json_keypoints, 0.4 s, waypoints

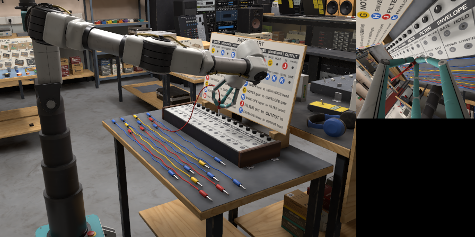R 653 -221 174, -4 62 -79, -80 -49 -34, 8, tips 0 -11 199, 6 3 198, -10 9 200. Base. Camera -19 -1448 607, 34 88 -34, 93 -37 -2
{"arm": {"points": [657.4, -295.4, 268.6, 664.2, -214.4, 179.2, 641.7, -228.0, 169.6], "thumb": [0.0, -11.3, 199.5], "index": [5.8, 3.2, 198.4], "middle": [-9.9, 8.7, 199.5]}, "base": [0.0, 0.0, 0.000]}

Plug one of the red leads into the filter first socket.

{"arm": {"points": [675.3, -284.5, 221.9, 679.7, -203.5, 132.9, 663.6, -213.0, 125.7], "thumb": [0.0, -5.6, 197.6], "index": [4.8, 3.2, 198.4], "middle": [-4.9, 2.7, 197.5]}, "base": [0.7, -0.2, -0.001]}
